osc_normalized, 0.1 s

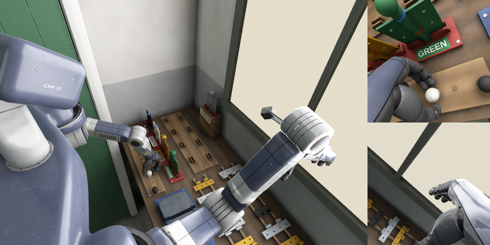R 581 -198 1259, 0 0 -100, 100 0 0, 96, tips 15 -12 123, 21 106 124, 4 106 125, -13 107 122, -28 104 102. L 326 277 887, -41 -5 -91, -91 -11 41, 35, tips 15 -22 124, 24 -72 125, 6 -71 126, -10 -41 66, -21 -39 60. Base. Camera 111 -338 1749, 42 63 -66, 83 -55 0

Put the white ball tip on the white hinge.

[0.000, 0.000, 0.000, 0.000, 0.000, 0.000, -1.00, 0.000, 0.000, 0.000, 0.000, 0.000, 0.000, 0.000, 0.000, 0.000, 0.000, 0.000, 0.000, 0.000, 0.000, 0.000, -0.002, 0.002, -0.004, 0.000, 0.000, 0.000, 0.28, 0.000, 0.000, 0.000, 0.000, 0.000, 0.000, 0.000, 0.000, 0.000, 0.000, 0.000, 0.000, 0.000, 0.000, 0.000, 0.000, 0.000, 0.000]
